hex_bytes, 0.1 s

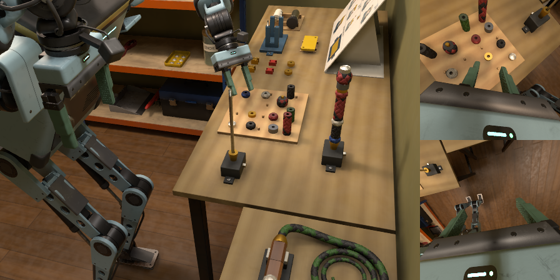R -217 372 546, 0 100 0, -29 0 -96, 110. L 50 664 1076, 27 76 -59, -91 0 -41, 44. Base. Camera 741, -4 62 78, 100 7 0

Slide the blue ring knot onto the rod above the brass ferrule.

800800800800800800000743769798800800800989800800800
